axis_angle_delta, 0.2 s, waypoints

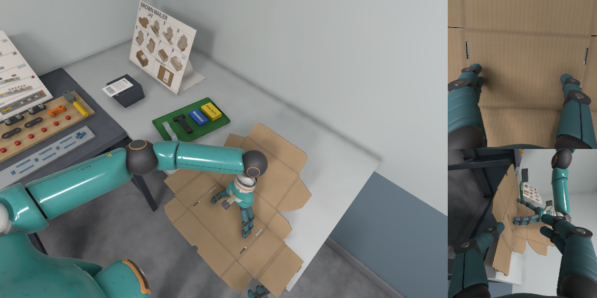R 348 -205 59, 38 92 -7, 3 6 100, 60, tips 0 -39 145, 12 38 147, -12 38 146. L 472 -5 24, -33 1 -94, 1 100 0, 126, tips 0 75 146, 12 -74 147, -12 -74 147. Base. Camera 240 -182 759, 45 41 -80, 70 -72 2

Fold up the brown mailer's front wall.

right position: -0.8 2.7 -4.4; gripper: 6.0; thumb: 0.0 0.0 0.0; index: 0.0 0.0 0.0; middle: 0.0 0.0 0.0
left position: 0.1 0.1 -1.2; rotation: 0.17 0.96 0.22 0.6; thumb: 0.0 0.0 0.0; index: 0.0 0.1 0.0
base: 0.0 0.0 0.0
